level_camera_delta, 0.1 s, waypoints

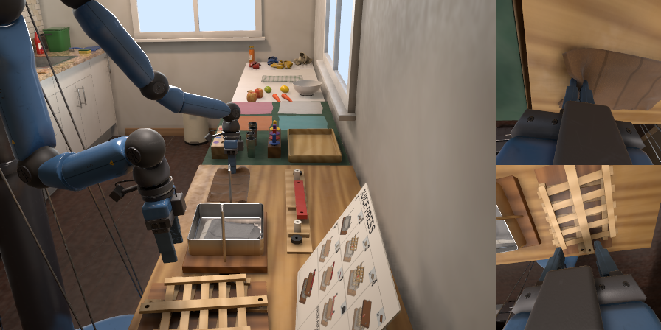R -170 516 777, 14 99 -1, -2 0 -100, 59. L -78 694 1568, -1 99 -17, -4 -17 -99, 9. Base. Camera 709, -1 40 92, 100 3 0

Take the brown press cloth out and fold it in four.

R501501500500499500500 L500493497499500500496 B500501500
